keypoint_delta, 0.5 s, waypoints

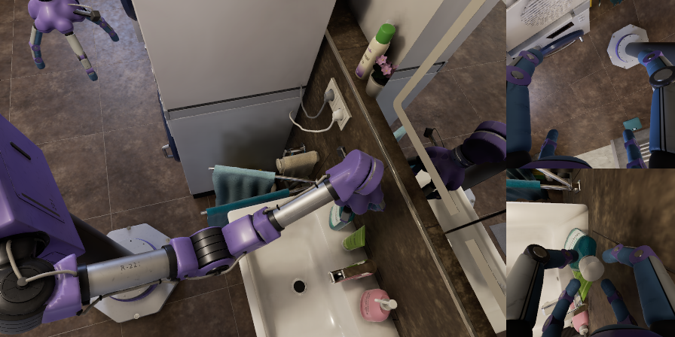R 373 884 314, 32 94 9, 83 -24 -50, 62, tips 0 -41 179, 41 0 179, 0 41 179, -40 0 179. L -463 738 709, 0 100 0, 54 0 -84, 195, tips 0 110 179, 110 0 179, 0 -110 179, -110 0 179. Camera 1958, 7 91 42, 100 -7 0

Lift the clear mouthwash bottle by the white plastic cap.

R502510501498501503505499498t500500500i500500500m500500500r500500500 L500500500
